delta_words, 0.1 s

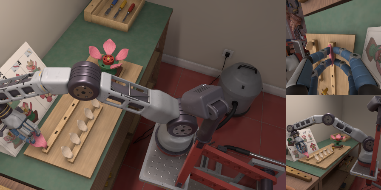R -359 1049 584, 53 83 -18, -78 56 27, 0, tips 18 -11 146, 18 5 146, -18 6 146, -18 -10 146. Base. Camera 1147, 7 78 62, 100 -9 0

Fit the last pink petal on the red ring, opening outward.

R right 12 up 21 away 23 ccw 4 close 1t500512494i500481490m500483491r500520490 B500500500
